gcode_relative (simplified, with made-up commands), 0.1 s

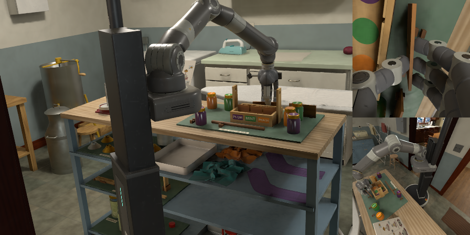R 701 274 74, 8 8 -99, 70 70 11, 0, tips 0 -13 176, 30 10 178, 0 10 178, -30 10 178. Base. Camera -437 -1302 645, 35 88 -31, 92 -40 -8

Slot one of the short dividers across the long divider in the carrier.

G91 G1 X0.0 Y0.1 Z3.0
